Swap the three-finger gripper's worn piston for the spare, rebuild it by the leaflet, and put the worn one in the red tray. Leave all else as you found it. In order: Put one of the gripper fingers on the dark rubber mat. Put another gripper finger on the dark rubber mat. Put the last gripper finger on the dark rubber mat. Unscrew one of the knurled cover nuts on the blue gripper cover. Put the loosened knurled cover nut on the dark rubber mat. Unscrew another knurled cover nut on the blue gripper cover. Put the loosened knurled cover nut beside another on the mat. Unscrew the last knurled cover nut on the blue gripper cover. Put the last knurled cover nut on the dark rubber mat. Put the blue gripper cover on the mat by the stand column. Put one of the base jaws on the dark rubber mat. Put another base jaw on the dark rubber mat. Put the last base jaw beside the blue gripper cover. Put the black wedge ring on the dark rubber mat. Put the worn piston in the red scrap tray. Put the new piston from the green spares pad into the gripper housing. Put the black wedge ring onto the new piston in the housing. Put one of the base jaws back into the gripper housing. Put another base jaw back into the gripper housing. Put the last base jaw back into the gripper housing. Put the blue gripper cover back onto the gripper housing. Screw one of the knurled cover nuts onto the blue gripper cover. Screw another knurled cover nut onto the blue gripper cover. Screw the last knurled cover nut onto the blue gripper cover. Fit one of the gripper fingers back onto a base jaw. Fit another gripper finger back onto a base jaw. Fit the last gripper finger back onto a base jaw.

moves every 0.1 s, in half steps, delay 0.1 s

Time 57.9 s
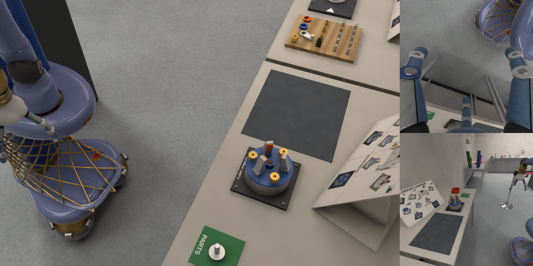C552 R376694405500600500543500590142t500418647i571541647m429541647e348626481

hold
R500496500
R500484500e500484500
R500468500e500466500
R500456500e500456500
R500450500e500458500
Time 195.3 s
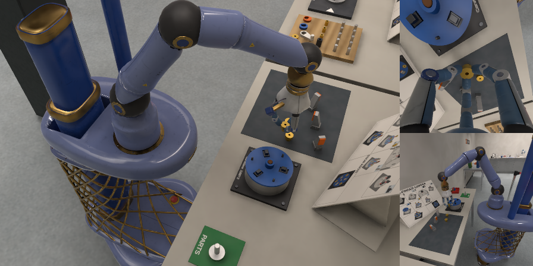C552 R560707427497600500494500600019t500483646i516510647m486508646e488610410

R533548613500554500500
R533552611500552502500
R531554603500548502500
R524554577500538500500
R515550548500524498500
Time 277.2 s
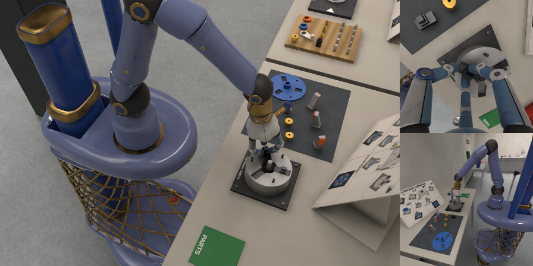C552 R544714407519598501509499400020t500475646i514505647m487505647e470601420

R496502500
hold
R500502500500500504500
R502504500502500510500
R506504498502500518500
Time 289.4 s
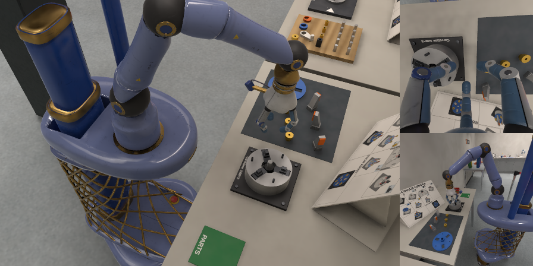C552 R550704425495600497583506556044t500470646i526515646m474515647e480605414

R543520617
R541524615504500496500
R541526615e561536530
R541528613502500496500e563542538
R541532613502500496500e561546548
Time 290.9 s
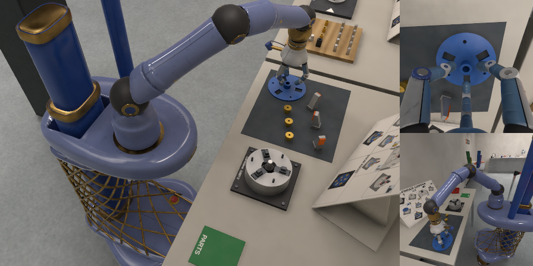C552 R574724491500600500583500556044t500470646i526515646m474515647e515633443

R502522498t500505500i496498500m505497500
R500524500
R498520500t500505500i496498500m505497500
R500512500t500505500i496498500m505497500
Ri496498500m505497500
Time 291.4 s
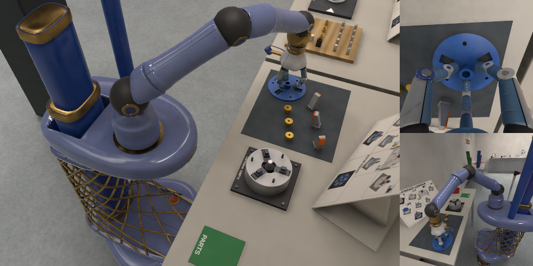C552 R574729491500600500583500556032t500476646i522513647m480512647e517635443

Rt500505500i496497500m505497500
Rt500505500i496497500m505497500
Rt500500501i496497500m503498500
Rt500499500i496498500m501500499
Rt500502499i499500500m503498499
Rt500511496i490495495m513493494
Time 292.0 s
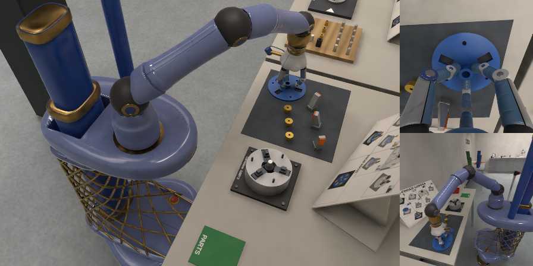C552 R575730491500600500583500556022t500480647i516509647m484509647e517635443

R498496498t500517492i483490489m520488488
R496478488t500517492i482489489m521487487
R493458474t500517492i481488488m521487487
R481446442t500519490i479487486m523486484
R474444409t500517492i481489488m521487487
R469450391t500518491i478487486m523486485
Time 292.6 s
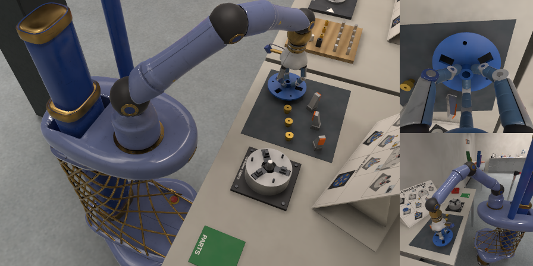C552 R572721482500600500583500556019t500482646i515509646m486509647e510625434

R467458387t500521489i476486484m525484483e448446431
R467464387i475485483m526484481
R465468383
R463472383
R465474383
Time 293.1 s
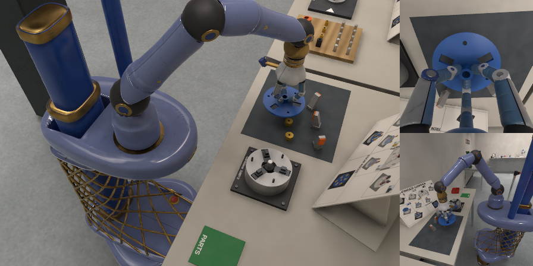C552 R563711451501600500583499556018t500482646i515509646m486508647e494612419

R465478381
R465480381
R465482383
R465484381
R465490383
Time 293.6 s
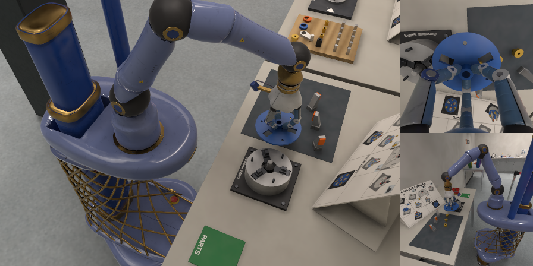C552 R554706422501600500583499556018t500482646i515508646m486508646e482606412

R467496389
R474504413
R483510444
R491508474
R496502492
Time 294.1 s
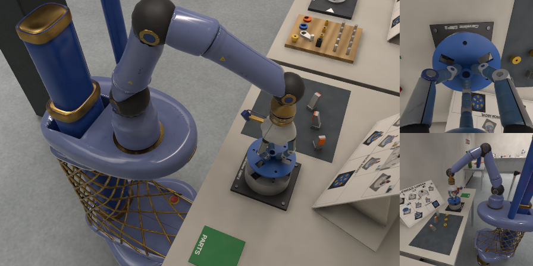C552 R546707396500600500583500556018t500482646i515508646m486508646e475605406

hold
hold
R502500500
R502504500498500502500
R502506500
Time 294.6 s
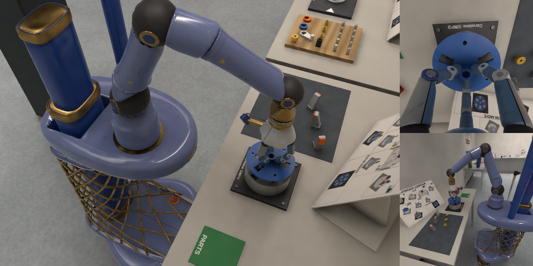C552 R546707396499600499583501556018t500482646i515508646m486508646e476605406

R502508502
R500508500
R500508500t500522488m525484482
R498508500
R498508500
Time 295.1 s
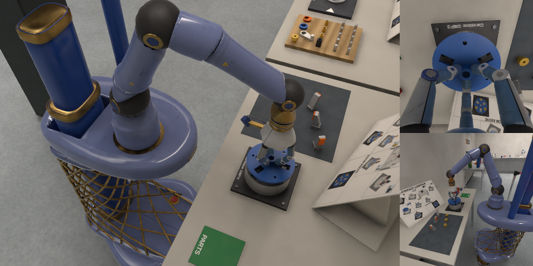C552 R546710396499600499583501556018t500482646i515509646m486508647e477606405

R500508500
R500508500
R500508500
R500508500
R500508500
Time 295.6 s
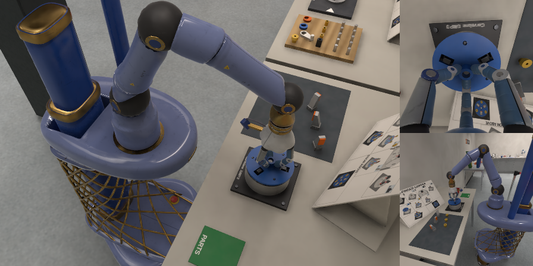C552 R546713396499600499583501556018t500482646i515509646m486508647e479607404

R500508500
R498506500
R500498500
hold
hold
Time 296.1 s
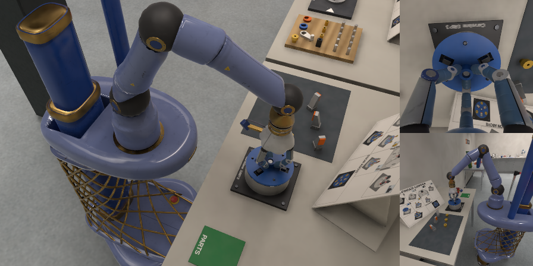C552 R546713396499600499583501556018t500482646i515509646m486508646e479607404

Ri475484483
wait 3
R498496500
R498494500
hold
R498498502
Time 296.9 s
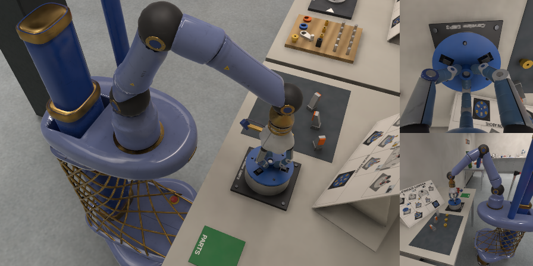C552 R546713396499600499583501556018t500482646i515509646m486508646e478607405

R498502502
R500506500
R500508500
R500508500
hold
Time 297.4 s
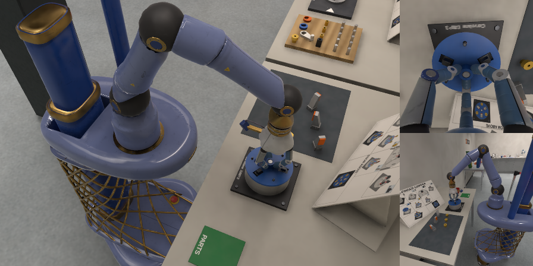C552 R546715396499600499583501556018t500482646i515508646m486508646e479607404

hold
Rt500517491i480487486m521487487
R500500500t500507497i492495496m508495496
Rt500499500i501500500m499500500
R500500500500502500500t500499500i501501500m499501500
Rt500499500i501501500m499501500
R500496500t500498500i501501500m499501500
R500480500t500495500i504502500m495503500
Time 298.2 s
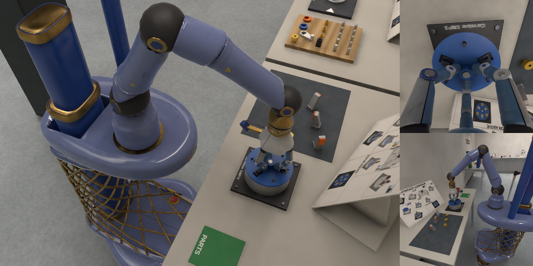C552 R546715396499600499584501555024t500479647i517510646m484510647e479607404

R500462502t500491500i508505500m491505500
R506456516500496500500t500493500i507504500
R513460534500488500500
R524478567500478502500
R536494595500470502500
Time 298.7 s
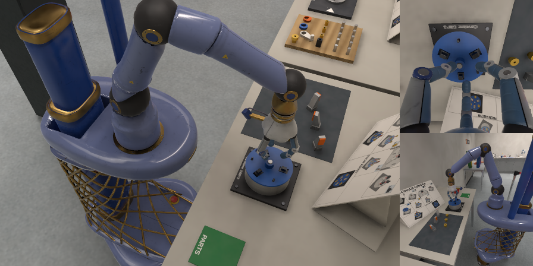C552 R549705404499600499578502562042t500471647i525514646m475515647e477605408

R541510607502466500500
R539520607502466498500
R537526609502466498500
R537528607502466500500
R539532605502466500500
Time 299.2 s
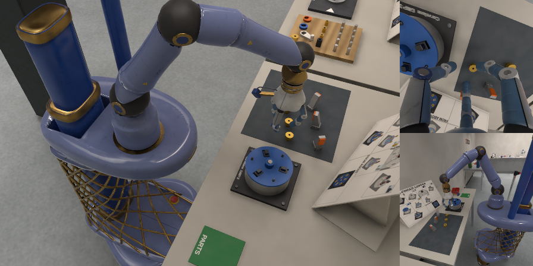C552 R560710433499600499554501584042t500471647i525514646m475515647e491611413

R539536603502468498500
R536538601502468496500
R534542595502470498500
R526540571500478498500
R517532542500486498500
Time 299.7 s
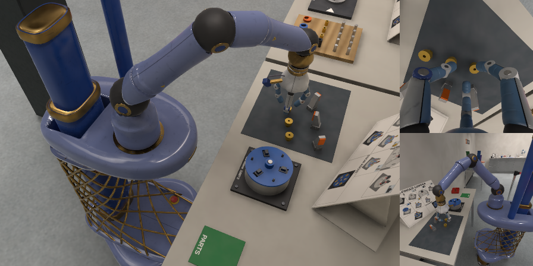C552 R569720457499600500531501595042t500471647i525514646m475515647e505620419

R506516518502494498500
R502506506
hold
hold
R500508496t500503500i498499500m503498499
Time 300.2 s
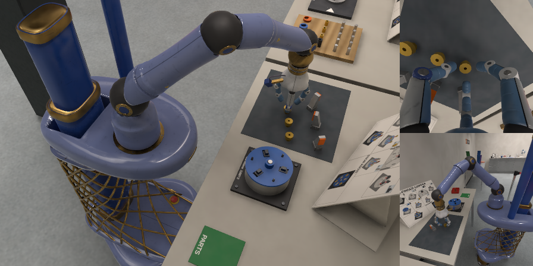C552 R570724461500600500527500596042t500471647i525514646m475515647e509624422

R500520496t500505500i496498500m505497499
R502524498t500505500
R500520500t500505500i496498500m504498500
R498512500t500505500i496498500m504498500
Rt500505500i496498500m504498500
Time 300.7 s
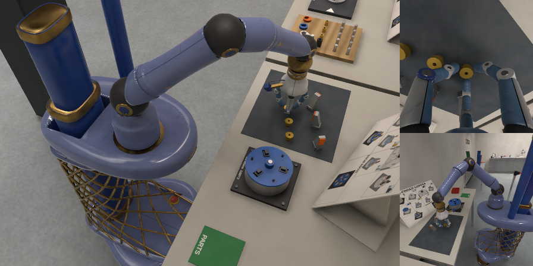C552 R570729461500600500527500596031t500477647i521512646m480512646e511626422

R500500500t500505500i496498500m504498500
Rt500505500i496498500m504498500
Rt500501500i496497500m504498500
Rt500503499i498499499m502498499
Rt500507496i493496496m507496496
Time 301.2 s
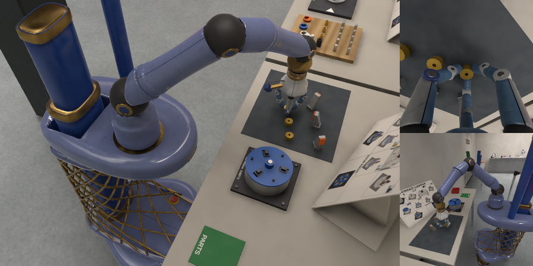C552 R570729461500600500527500596022t500481647i517510647m484510647e511626422

Rt500511494i488493493m511493493
R500496498500498500500t500512495i487492493m513492493
R496480488500494500500t500511495
R493462472500490500500e479480475
R483450442500480500500e463470457
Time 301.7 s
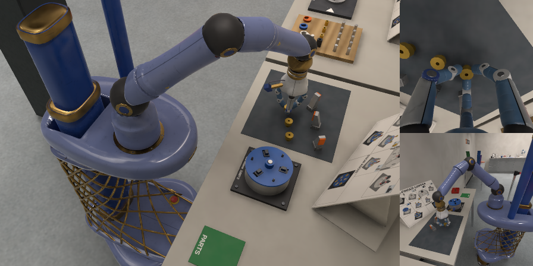C552 R569725458500600500523500597020t500483646i516510646m485510646e508624420

R476446415500470500500e449462447
R470450401500462500500e443462443
R469456395500460500500e441468445
R469464391500460502500
R469468389498458502500
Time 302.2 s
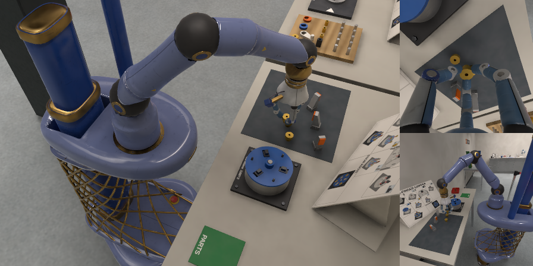C552 R563713435501600500493500600020t500483646i516510646m485510646e496616408

R469472391498458502500
R469474389500460502500
R469476389500460502500
R469480389498458500500
R469486391498458500500
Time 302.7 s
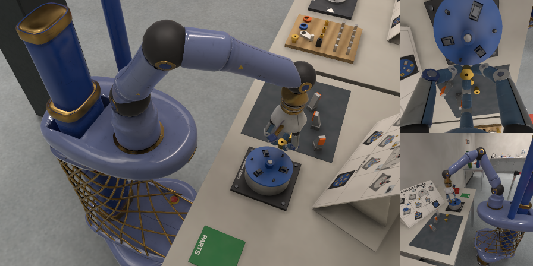C552 R554706404500600500455500589019t500483646i516510646m485510646e481611396

R469492397498460502500
R476502419500470502500
R485510448500480500500e487512470
R495508476498490500500i488492494m511491494e492508482
R498502494
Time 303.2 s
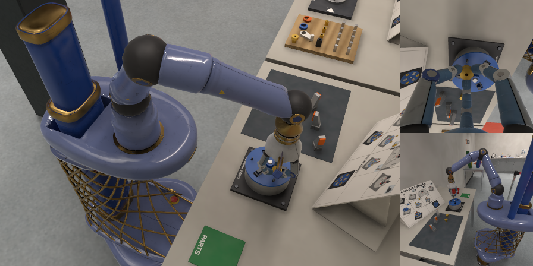C552 R548706383500600501432500573019t500483646i516510646m485510646e472613386

hold
hold
R500500500
R500504500
R498508500
R498510500
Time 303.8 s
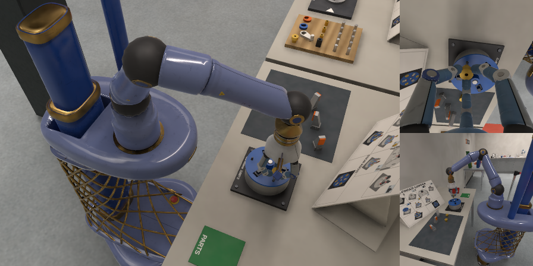C552 R547707383500600500432500573019t500483646i515510646m485509646e472614385

R498510500
R500512500i489491494
R500510500
R500508500
R500508500
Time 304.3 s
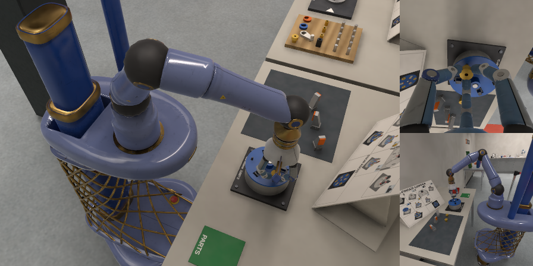C552 R547710383500600500432500573019t500483646i516509646m485509646e473614385

R500508500
R500506500
R500504500
R500502500
hold
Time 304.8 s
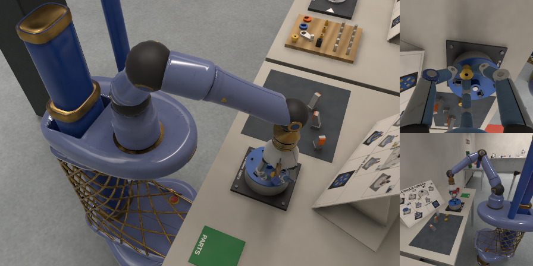C552 R547712383500600500432500573020t500483646i516509646m485509646e473615384

hold
R500500500500514498500t500512495i487490493m512490493
R500500500500536498500t500513494i486490492m513490492
R500500500500568500500m513489492
R500500498500594500500
R500500498500606500500
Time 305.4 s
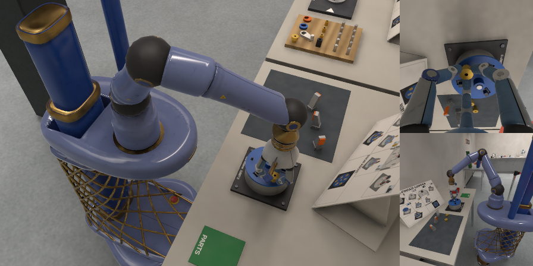C552 R547712383500600500463501593019t500483646i516509646m485509646e474612389

R500500498500610500500
R500500498500608500500
R500500500500608500500
R500500498500608500500
R500498498500608500500
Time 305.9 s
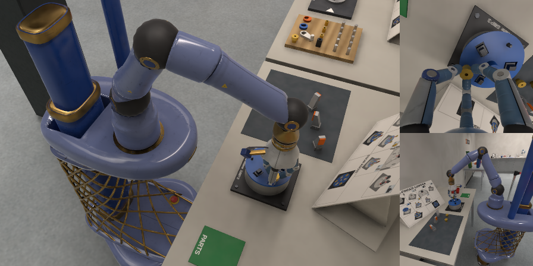C552 R547712383500600499561501579019t500483646i516509646m485509646e477609397

R500500498500610498500
R500500498500610498500
R498498500500608500500e506496514
R500498498500608500500
R500498498500610500500m512488493
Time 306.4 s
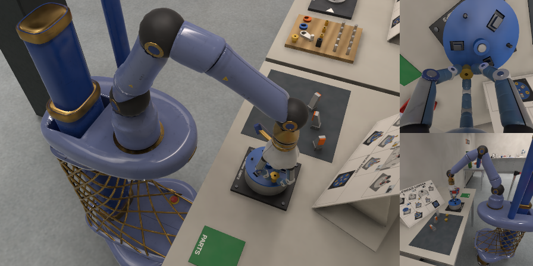C552 R547712383500600500599500488019t500483646i516509646m485509646e480608402

R500498500500608498500
R498498498500608498500
R498498498500608500500
R500498500500610500500
R500498500500608500500
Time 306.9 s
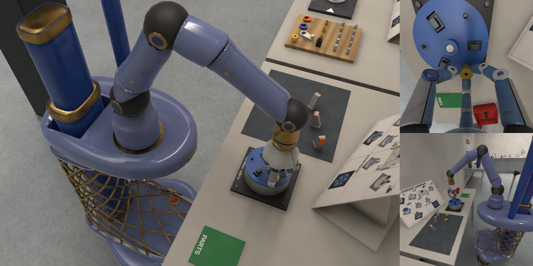C552 R547712383500600500541500409019t500482647i516508646m485509646e482607407

R500498498500608500500
R500498498498608500500
R500498500498610498500
R500498500498608498500
R500498498500608500500e504500510
